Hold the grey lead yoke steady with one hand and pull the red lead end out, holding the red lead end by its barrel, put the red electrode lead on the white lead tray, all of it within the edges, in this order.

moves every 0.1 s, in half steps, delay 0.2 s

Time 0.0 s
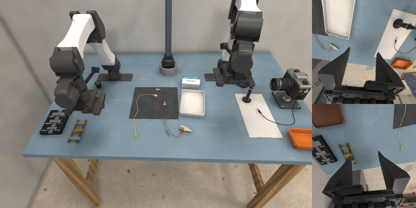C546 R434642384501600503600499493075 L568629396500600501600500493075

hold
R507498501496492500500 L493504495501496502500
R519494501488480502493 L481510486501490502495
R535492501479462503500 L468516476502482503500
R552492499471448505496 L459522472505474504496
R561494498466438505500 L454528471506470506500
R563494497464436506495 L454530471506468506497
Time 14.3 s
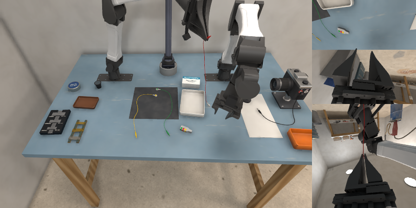C546 R541573392540521411591500541004 L558640364470594483583517447038

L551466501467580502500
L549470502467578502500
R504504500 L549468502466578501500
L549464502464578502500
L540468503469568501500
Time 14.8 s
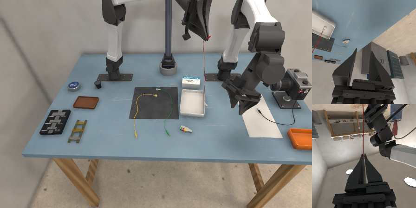C546 R541573392540521411591500541004 L570633363457588481531494405038

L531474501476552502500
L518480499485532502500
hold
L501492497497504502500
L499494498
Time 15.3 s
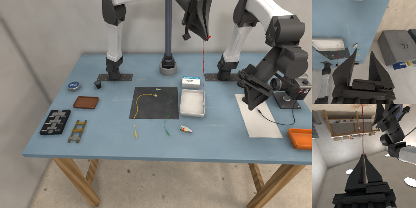C546 R541573392540521411591500541004 L578629364450585485488476404038

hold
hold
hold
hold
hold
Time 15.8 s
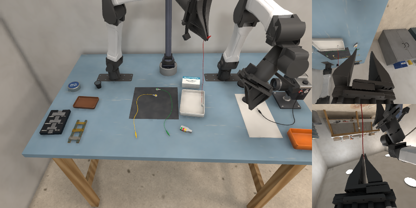C546 R541573392540521411591500541004 L578628364450585485486475404038

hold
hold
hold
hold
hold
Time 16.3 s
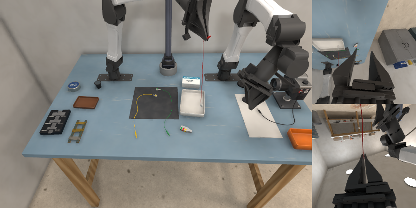C546 R541573392540521411591500541004 L578628364450585485486475404038

hold
hold
hold
hold
hold
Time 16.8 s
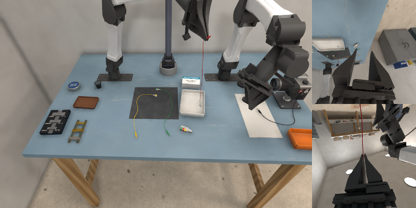C546 R541573392540521411591500541004 L578628364450585485486475404038

hold
hold
hold
hold
hold
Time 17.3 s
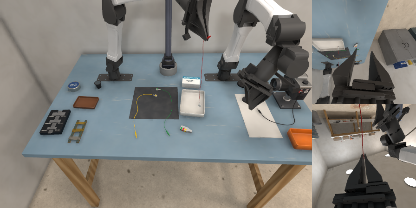C546 R541573392540521411591500541004 L578628364450585485486475404038

hold
hold
hold
hold
hold
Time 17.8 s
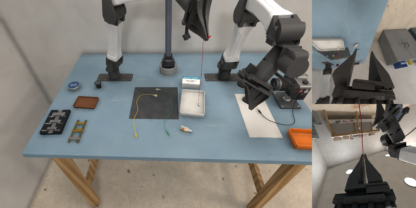C546 R541573392540521411591500541004 L578628364449585485486475404038

hold
hold
hold
hold
hold
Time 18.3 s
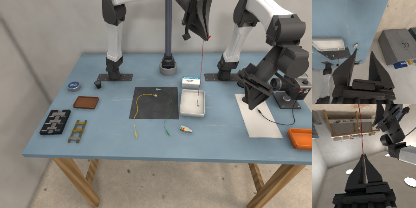C546 R541573392540521411591500541004 L578628364449585485486475404038

hold
hold
hold
hold
R506528499507500505500
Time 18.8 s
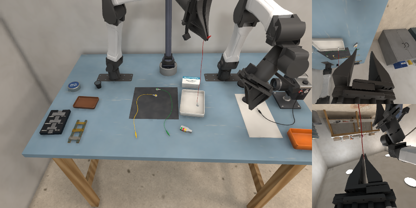C546 R541573392540521411591500541004 L578628364449585485486475404038

R507552501511498508500
R512570514515498510500
R512574530517498509500
R504550553513502507500
R499522576508502502500
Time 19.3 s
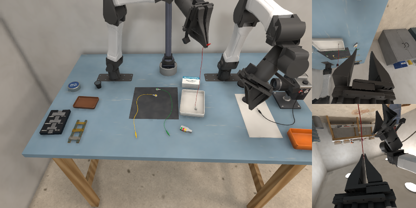C546 R542581394540528413591501542004 L578628364449585485486475404038

R499512588505502502500
R503516588505502502500
R510534579507502505500
R514550575511500508500
R514562570512500509500
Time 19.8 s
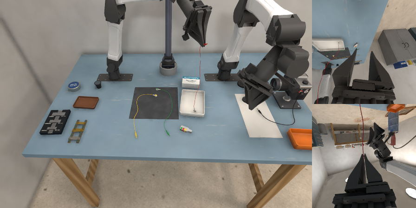C546 R545589412538536415591500541004 L578628364449585485486475404038

R515570567515502510500
R515586563517500514500
R512598558520498516500
R508600546521498513500
R503596530521500513500
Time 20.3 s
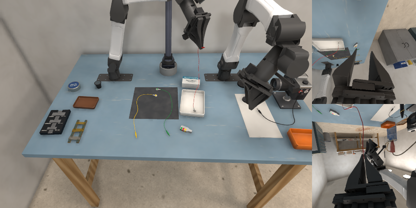C546 R548603429536548420591500542004 L578628364449585485486475404038

R499592507520500512500
R499586487520500512500
R496580456518500511500
R497574433515500510500
R493572426515500510500
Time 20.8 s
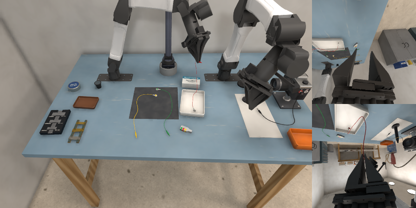C546 R548621432533562429591500543004 L578628364449585485486475404038

R493572426517500509500
R491574431517500509500
R490574437517500509500
R492570436518500508500
R494566432517500506500
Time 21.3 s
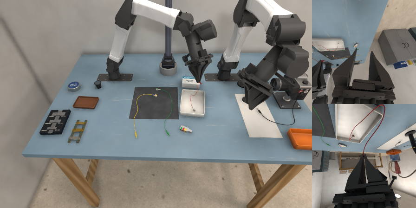C546 R548636415529572437591500542004 L578628364449585485486475404038

R493564430517500506500
R490564437517500506500
R488566450517500506500
R487564464516500507500
R489550476513500507500
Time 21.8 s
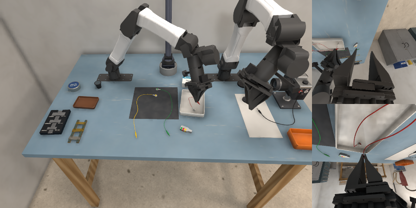C546 R545654399524583450591500542004 L578628364449585485486475404038

R492536486510500506500
R496522493
hold
hold
hold
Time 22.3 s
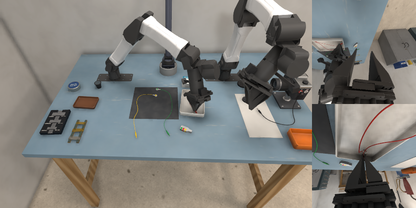C546 R543662395521587456591499542004 L578628364449585485486475404038

hold
hold
hold
hold
hold
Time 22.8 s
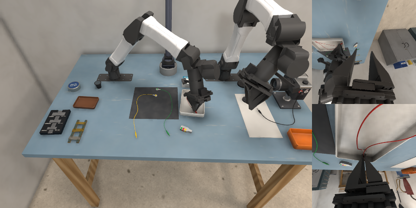C546 R543662395521587456591499542004 L578628364449585485486475404038

hold
hold
hold
hold
hold
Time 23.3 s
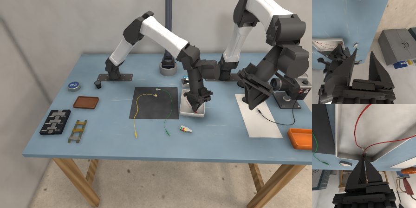C546 R543662395521587456591499542004 L578628364449585485486475404038

hold
hold
hold
hold
hold
